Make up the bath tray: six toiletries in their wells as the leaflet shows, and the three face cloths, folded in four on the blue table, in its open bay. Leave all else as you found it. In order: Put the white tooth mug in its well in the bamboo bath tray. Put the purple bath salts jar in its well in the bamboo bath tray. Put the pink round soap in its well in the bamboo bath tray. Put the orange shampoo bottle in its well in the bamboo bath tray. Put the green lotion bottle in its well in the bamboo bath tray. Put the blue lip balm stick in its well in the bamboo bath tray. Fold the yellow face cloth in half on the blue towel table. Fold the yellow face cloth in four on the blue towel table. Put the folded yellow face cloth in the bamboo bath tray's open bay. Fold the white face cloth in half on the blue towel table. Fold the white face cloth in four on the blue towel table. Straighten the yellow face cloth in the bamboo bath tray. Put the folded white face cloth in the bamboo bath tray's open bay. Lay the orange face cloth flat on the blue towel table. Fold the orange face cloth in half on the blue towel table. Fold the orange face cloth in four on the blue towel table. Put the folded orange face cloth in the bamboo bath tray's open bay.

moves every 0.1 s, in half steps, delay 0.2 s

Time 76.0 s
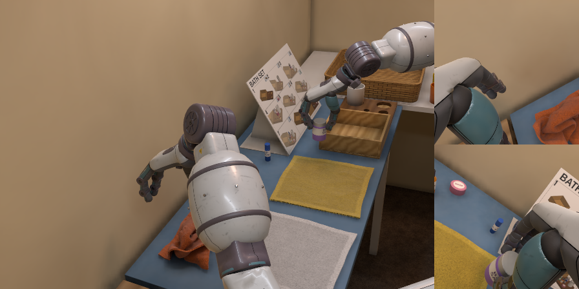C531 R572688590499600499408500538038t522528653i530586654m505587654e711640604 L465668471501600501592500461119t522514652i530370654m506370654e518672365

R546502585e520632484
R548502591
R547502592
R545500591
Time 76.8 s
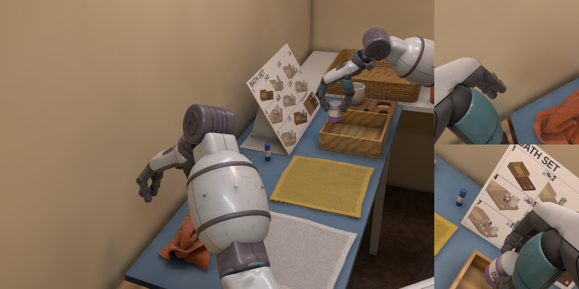C531 R590688622500600499407500538038t522528653i530586654m505587654e717682597 L465668471501600501592500461119t522514652i530370654m506370654e518672365

R546500590
R546502590m501498499
R546500590
R546504590
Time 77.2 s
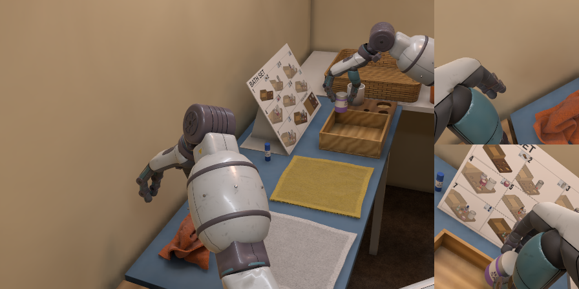C531 R599689640499600499408500538038t522528653i530586654m505587654e718685596 L465668471501600501592500461119t522514652i530370654m506370654e518672365

R545510587
R540524580
R531550560e506510494
R518570537
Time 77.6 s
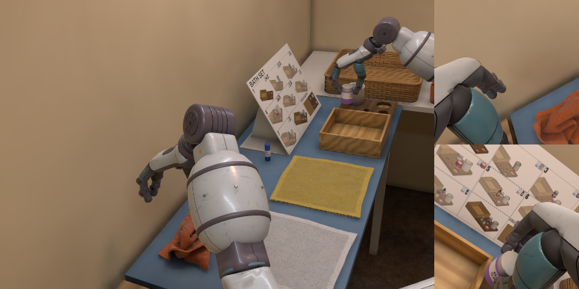C531 R607690656500600499408500538038t522528653i530586654m506586654e718685596 L465668471501600501592500461119t522514652i530370654m506370654e518672365

R509570517
R504552505
R500524500
hold
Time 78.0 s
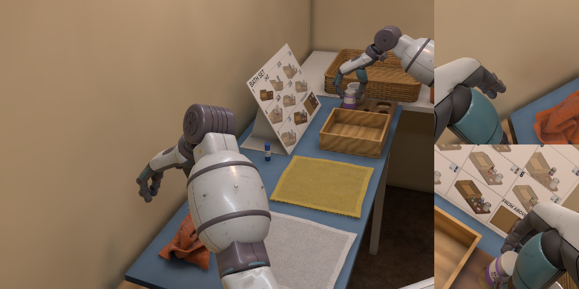C531 R612703665500600500408500539038t522528653i530586654m506586654e720690593 L465668471501600501592500461119t522514652i530370654m506370654e518671365

R498498499
hold
R500500500
R500500500
